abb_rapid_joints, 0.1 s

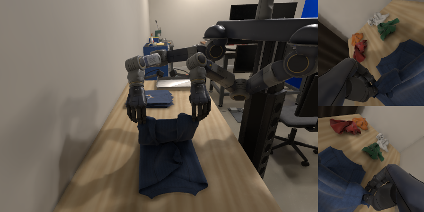R joints 37 83 -83 72 99 -62 -32, 583 -114 201, 0 0 -100, 46 89 0, 3, tips 15 33 125, 21 51 126, 4 50 126, -13 47 122, -27 49 109. L joints -89 56 55 93 -88 -105 59, 393 -7 200, 0 0 -100, -55 -83 0, 1, tips 15 -36 125, 20 -53 126, 3 -51 126, -12 -47 122, -27 -49 109. Torso joints 623. Base. Camera 871 493 570, -47 -78 -42, -84 53 -3
T_ROB_R: MoveAbsJ [37.0,82.5,-82.7,72.2,99.3,-62.1,-32.0], vmax, fine, tool0;
T_ROB_R: g_MoveTo 2.9;
T_ROB_R: Set_thumb [15.1,32.8,124.8];
T_ROB_R: Set_index [21.3,51.3,125.7];
T_ROB_R: Set_middle [3.9,50.2,126.2];
T_ROB_R: Set_ring [-12.7,46.5,122.0];
T_ROB_R: Set_little [-27.1,48.9,109.3];
T_ROB_L: MoveAbsJ [-88.6,55.6,54.8,93.4,-88.4,-105.1,59.0], vmax, fine, tool0;
T_ROB_L: g_MoveTo 0.7;
T_ROB_L: Set_thumb [14.5,-35.9,125.3];
T_ROB_L: Set_index [20.4,-52.6,125.6];
T_ROB_L: Set_middle [2.9,-50.6,126.4];
T_ROB_L: Set_ring [-12.4,-46.6,121.8];
T_ROB_L: Set_little [-27.3,-48.8,109.2];
Set_torso [622.8];
Set_base [0.0,0.0,0.0];

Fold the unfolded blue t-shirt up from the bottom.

T_ROB_R: MoveAbsJ [35.9,82.5,-83.1,71.3,98.8,-61.9,-31.7], vmax, fine, tool0;
T_ROB_R: g_MoveTo 0.0;
T_ROB_R: Set_thumb [15.8,45.7,121.2];
T_ROB_R: Set_index [20.7,44.2,123.5];
T_ROB_R: Set_middle [4.1,45.4,123.8];
T_ROB_R: Set_little [-27.5,49.7,109.3];
T_ROB_L: MoveAbsJ [-88.1,55.2,55.4,93.8,-87.5,-104.5,58.9], vmax, fine, tool0;
T_ROB_L: g_MoveTo 0.3;
T_ROB_L: Set_thumb [15.8,-50.6,120.6];
T_ROB_L: Set_index [20.1,-46.0,123.1];
T_ROB_L: Set_middle [4.1,-45.2,124.0];
T_ROB_L: Set_ring [-12.4,-47.3,121.8];
T_ROB_L: Set_little [-27.6,-49.0,109.2];
